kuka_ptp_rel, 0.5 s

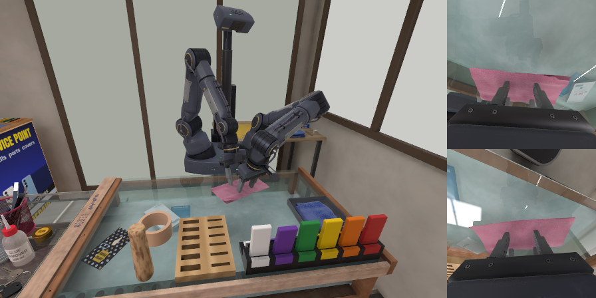R joints -57 35 -26 119 -11 20 14, 397 11 948, 30 16 -94, -48 88 0, 50. L joints 11 55 46 86 -38 77 -103, 449 40 949, -30 -16 -94, 48 -88 0, 50. Torso joints 533. Base. Camera 1122 -107 1405, -91 8 -40, 8 100 2

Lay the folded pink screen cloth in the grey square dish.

R: PTP_REL {A1 0.42, A2 0.88, A3 0.14, A4 0.44, A5 0.05, A6 -1.36, A7 0.00}
L: PTP_REL {A1 0.14, A2 0.46, A3 -0.35, A4 0.32, A5 -0.38, A6 -0.72, A7 -0.01}
